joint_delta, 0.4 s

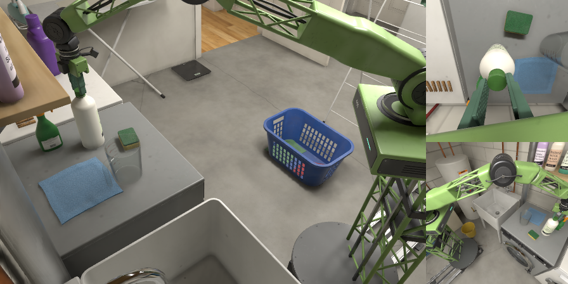R joints 1 66 52 0 61 119, 1139 -21 244, 1 1 -100, -86 50 -1, 32. Torso joints 897. Base. Camera 530 935 935, 10 -74 -66, -99 -15 2

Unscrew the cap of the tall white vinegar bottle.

R498507503498493156468 T499
